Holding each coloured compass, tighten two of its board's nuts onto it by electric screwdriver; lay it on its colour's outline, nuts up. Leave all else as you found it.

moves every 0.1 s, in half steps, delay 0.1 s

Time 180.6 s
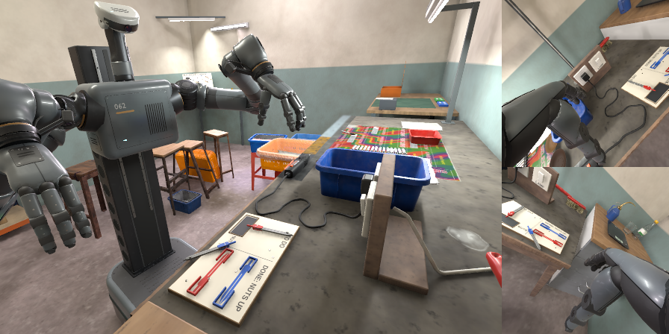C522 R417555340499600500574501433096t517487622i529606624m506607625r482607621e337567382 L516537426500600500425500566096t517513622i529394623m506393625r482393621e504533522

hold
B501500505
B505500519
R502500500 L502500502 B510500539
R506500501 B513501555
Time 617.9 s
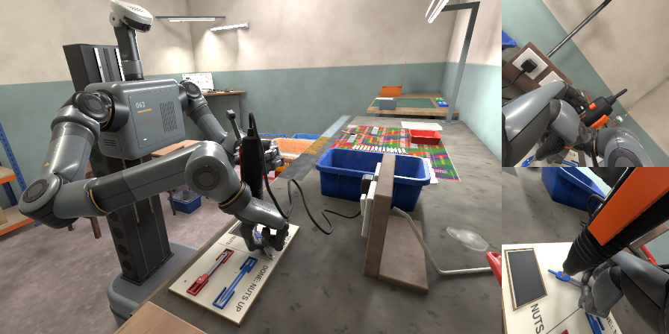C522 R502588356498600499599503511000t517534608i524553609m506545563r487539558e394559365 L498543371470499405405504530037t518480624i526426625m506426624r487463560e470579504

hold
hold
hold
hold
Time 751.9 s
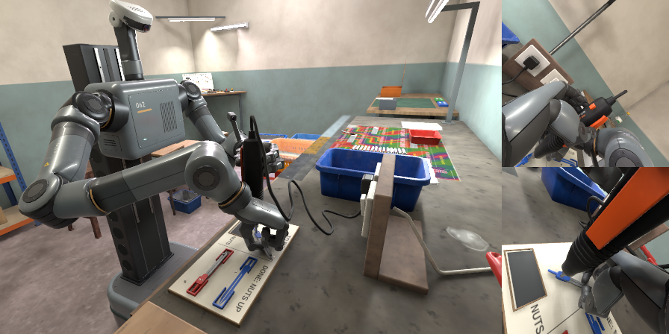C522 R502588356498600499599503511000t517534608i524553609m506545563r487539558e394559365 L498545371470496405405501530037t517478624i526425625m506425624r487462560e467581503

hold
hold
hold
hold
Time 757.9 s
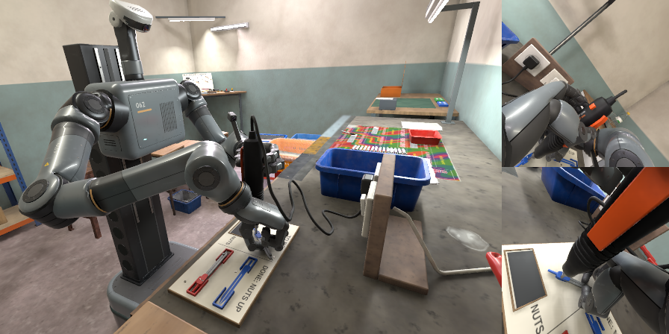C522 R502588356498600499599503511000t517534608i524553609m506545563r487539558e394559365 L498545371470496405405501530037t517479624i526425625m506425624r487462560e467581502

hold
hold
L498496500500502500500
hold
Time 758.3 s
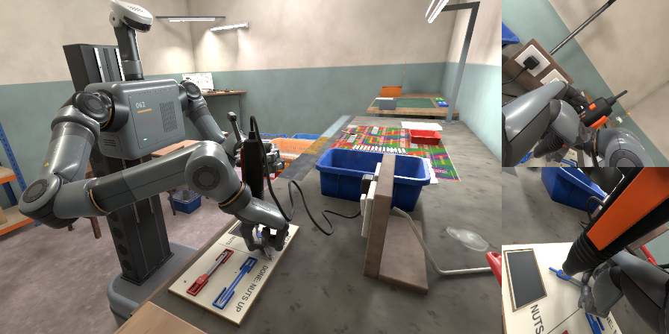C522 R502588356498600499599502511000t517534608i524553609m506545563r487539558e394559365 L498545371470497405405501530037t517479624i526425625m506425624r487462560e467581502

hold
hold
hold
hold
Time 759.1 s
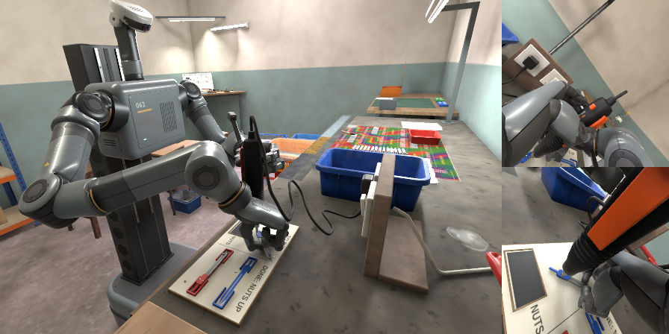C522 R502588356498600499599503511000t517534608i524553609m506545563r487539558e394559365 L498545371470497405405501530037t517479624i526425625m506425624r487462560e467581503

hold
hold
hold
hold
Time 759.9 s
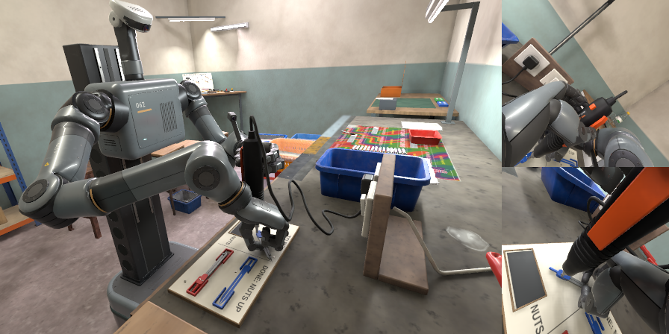C522 R502588356498600499599503511000t517534608i524553609m506545563r487539558e394559365 L498545371470497405405501530037t517479624i526425625m506425624r487462560e467581503

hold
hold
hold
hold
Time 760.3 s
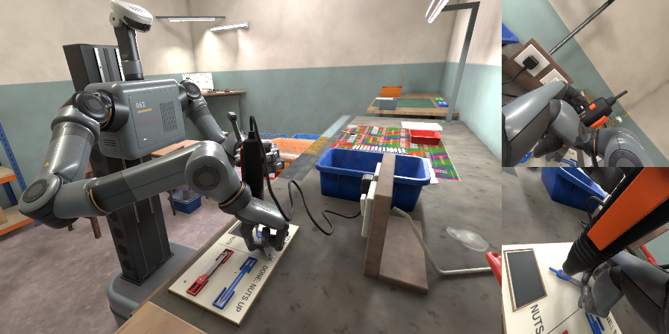C522 R502588356498600499599503511000t517534608i524553609m506545563r487539558e394559365 L498545371470497405405501530037t517479624i526425625m506425624r487462560e467581503

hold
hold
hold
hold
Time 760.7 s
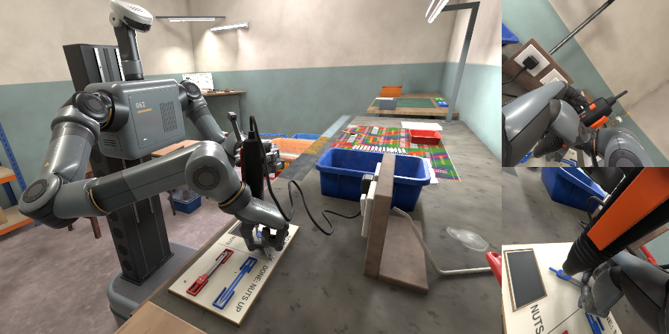C522 R502588356498600499599503511000t517534608i524553609m506545563r487539558e394559365 L498545371470497405405501530037t517479624i526425625m506425624r487462560e467581503

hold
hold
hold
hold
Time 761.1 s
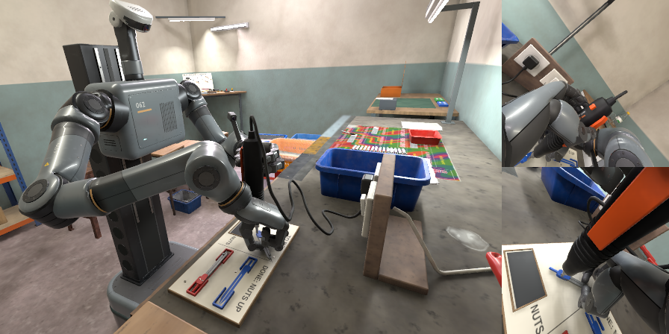C522 R502588356498600499599503511000t517534608i524553609m506545563r487539558e394559365 L498545371470497405405501530037t517479624i526425625m506425624r487462560e467581503

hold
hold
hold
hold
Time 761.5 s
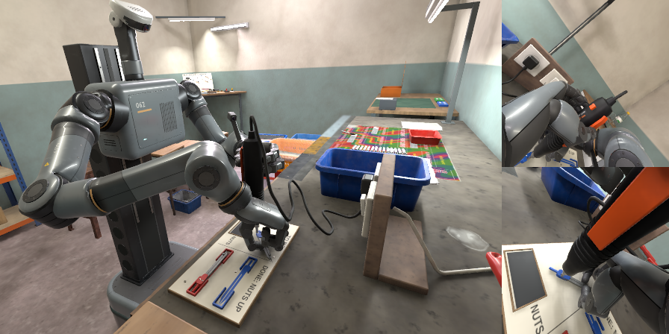C522 R502588356498600499599503511000t517534608i524553609m506545563r487539558e394559365 L498545371470497405405501530037t517479624i526425625m506425624r487462560e467581503

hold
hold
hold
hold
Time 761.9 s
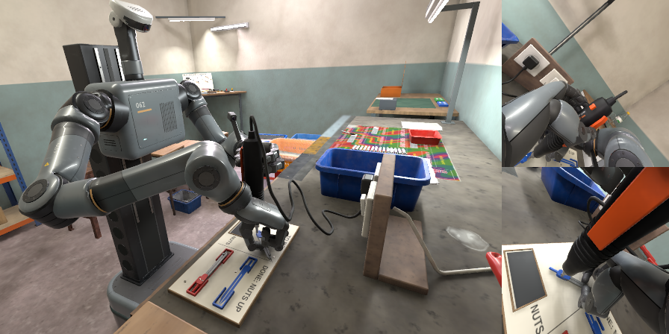C522 R502588356498600499599503511000t517534608i524553609m506545563r487539558e394559365 L498545371470497405405501530037t517479624i526425625m506425624r487462560e467581503

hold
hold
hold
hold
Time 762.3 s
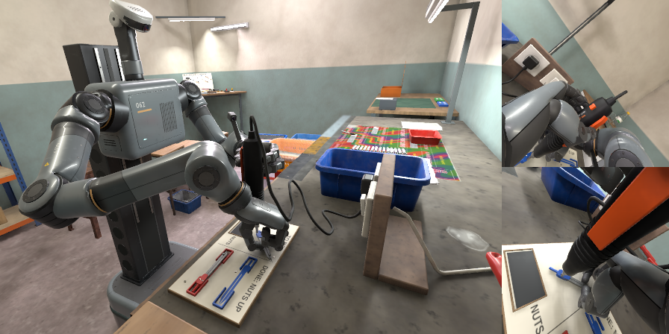C522 R502588356498600499599503511000t517534608i524553609m506545563r487539558e394559365 L498545371470497405405501530037t517479624i526425625m506425624r487462560e467581503

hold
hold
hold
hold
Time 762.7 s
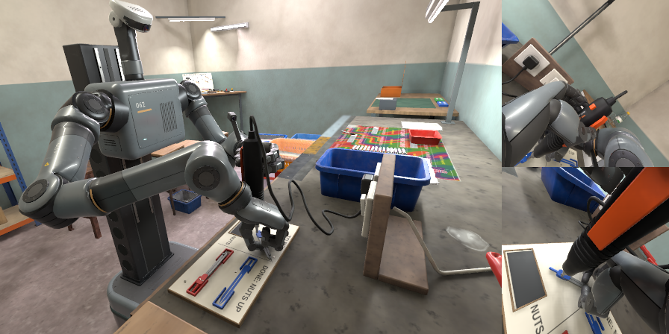C522 R502588356498600499599503511000t517534608i524553609m506545563r487539558e394559365 L498545371470497405405501530037t517479624i526425625m506425624r487462560e467581503

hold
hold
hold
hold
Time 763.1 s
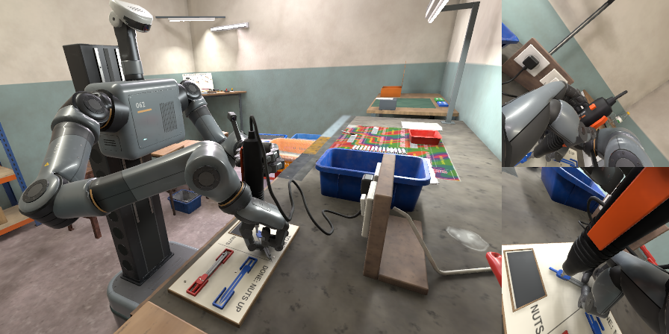C522 R502588356498600499599503511000t517534608i524553609m506545563r487539558e394559365 L498545371470497405405501530037t517479624i526425625m506425624r487462560e467581503

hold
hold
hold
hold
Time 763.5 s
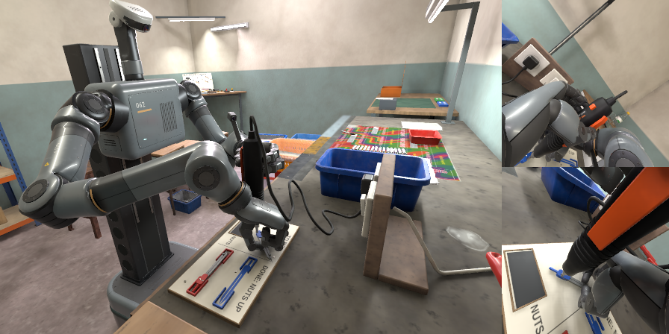C522 R502588356498600499599503511000t517534608i524553609m506545563r487539558e394559365 L498545371470497405405501530037t517479624i526425625m506425624r487462560e467581503

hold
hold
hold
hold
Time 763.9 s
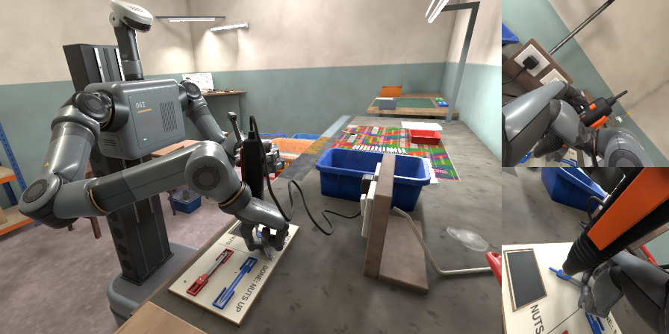C522 R502588356498600499599503511000t517534608i524553609m506545563r487539558e394559365 L498545371470497405405501530037t517479624i526425625m506425624r487462560e467581503

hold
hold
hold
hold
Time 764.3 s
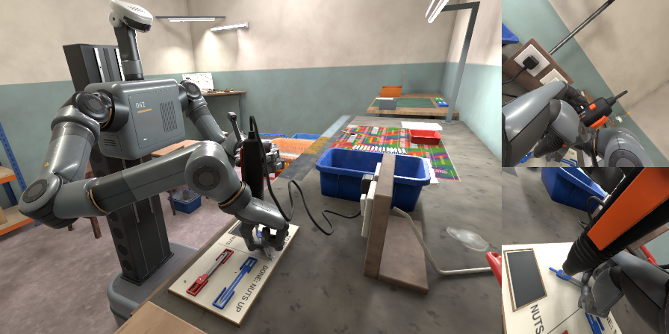C522 R502588356498600499599503511000t517534608i524553609m506545563r487539558e394559365 L498545371470497405405501530037t517479624i526425625m506425624r487462560e467581503

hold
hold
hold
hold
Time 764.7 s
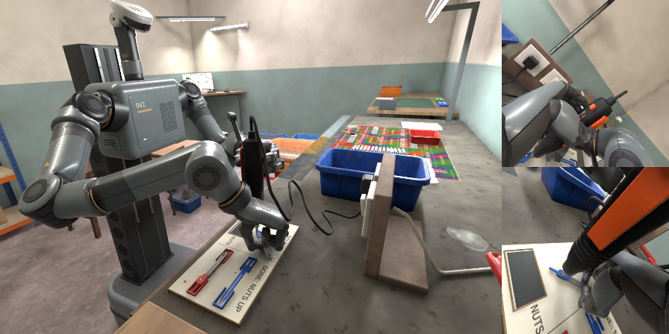C522 R502588356498600499599503511000t517534608i524553609m506545563r487539558e394559365 L498545371470497405405501530037t517479624i526425625m506425624r487462560e467581503

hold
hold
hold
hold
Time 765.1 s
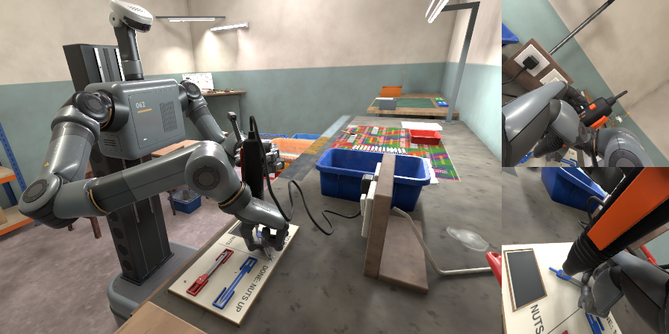C522 R502588356498600499599503511000t517534608i524553609m506545563r487539558e394559365 L498545371470497405405501530037t517479624i526425625m506425624r487462560e467581503

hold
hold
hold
L500496502
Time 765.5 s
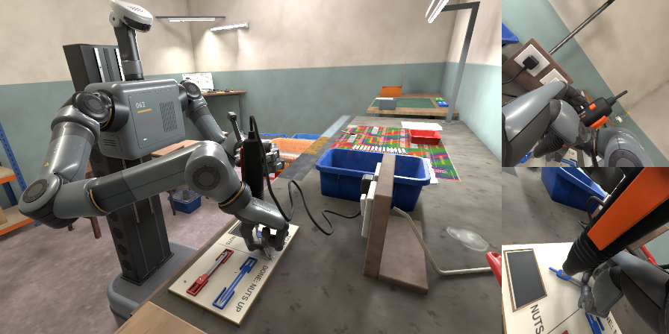C522 R502588356498600499599503511000t517534608i524553609m506545563r487539558e394559365 L498545371470497405405501530037t517479624i526425625m506425624r487462560e467581503

L500494502
L498494500
L498496500
hold
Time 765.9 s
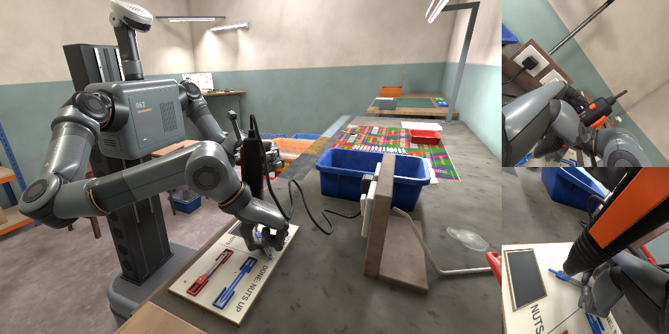C522 R502588356498600499599503511000t517534608i524553609m506545563r487539558e394559366 L498544371470497405405501530037t517478624i526425625m506425624r487462560e467580503

hold
hold
hold
hold
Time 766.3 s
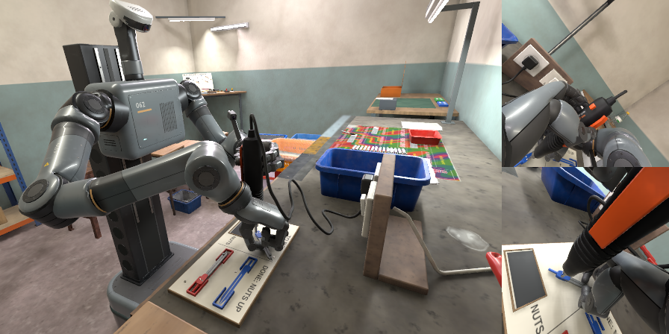C522 R502588356498600499599503511000t517534608i524553609m506545563r487539558e394559365 L498544371470497405405501530037t517478624i526425625m506425624r487462560e467580503

hold
hold
hold
hold
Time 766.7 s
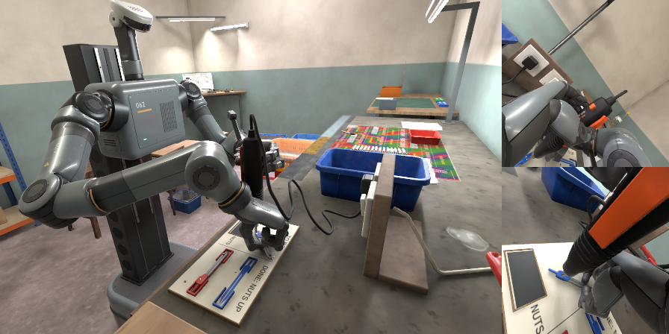C522 R502588356498600499599503511000t517534608i524553609m506545563r487539558e394559365 L498544371470497405405501530037t517478624i526425625m506425624r487462560e467580503

hold
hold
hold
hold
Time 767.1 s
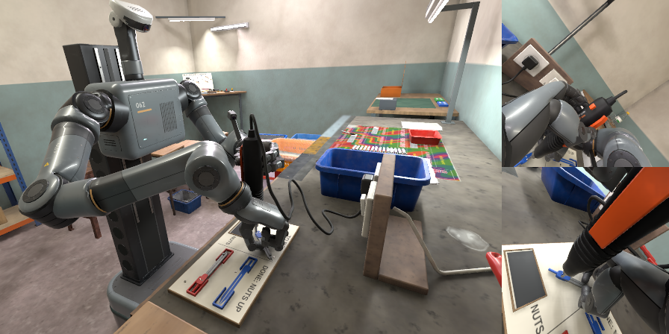C522 R502588356498600499599503511000t517534608i524553609m506545563r487539558e394559365 L498544371470497405405501530037t517478624i526425625m506425624r487462560e467580503

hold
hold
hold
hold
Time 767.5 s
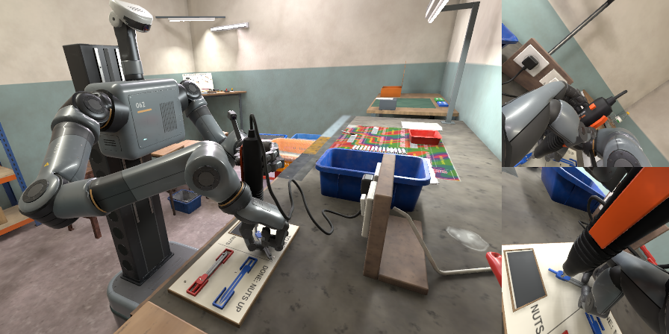C522 R502588356498600499599503511000t517534608i524553609m506545563r487539558e394559365 L498544371470497405405501530037t517478624i526425625m506425624r487462560e467580503

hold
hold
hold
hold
